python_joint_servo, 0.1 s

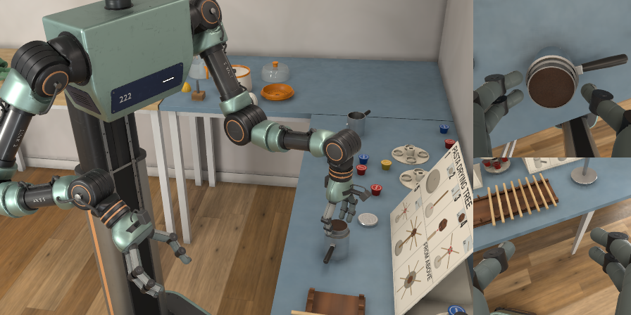R joints -22 32 136 20 -59 103, 460 -261 235, 75 15 -64, 20 -98 0, 83, tips 0 -51 145, 12 50 147, -12 50 147. L joints 23 1 79 1 -103 91, 541 240 101, 0 0 -100, 2 -100 0, 64, tips 0 41 145, 12 -40 147, -12 -40 147. Torso joints 829. Base. Camera 1151 -768 999, -60 62 -51, 74 67 -4
right.servo_j([-0.392, 0.552, 2.381, 0.347, -1.026, 1.805])
right.gripper.move(0.083)
right.move_thumb(0.000, -0.051, 0.145)
right.move_index(0.012, 0.050, 0.147)
right.move_middle(-0.012, 0.050, 0.147)
left.servo_j([0.407, 0.010, 1.386, 0.014, -1.790, 1.594])
left.gripper.move(0.064)
left.move_thumb(0.000, 0.041, 0.145)
left.move_index(0.012, -0.040, 0.147)
left.move_middle(-0.012, -0.040, 0.147)
torso.move(0.829)
base.move(0.000, 0.000, 0.000)

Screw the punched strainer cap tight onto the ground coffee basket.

right.gripper.move(0.084)
left.servo_j([0.411, 0.012, 1.406, 0.015, -1.814, 1.594])
left.gripper.move(0.065)
left.move_thumb(0.000, 0.042, 0.145)
left.move_index(0.012, -0.041, 0.147)
left.move_middle(-0.012, -0.041, 0.147)
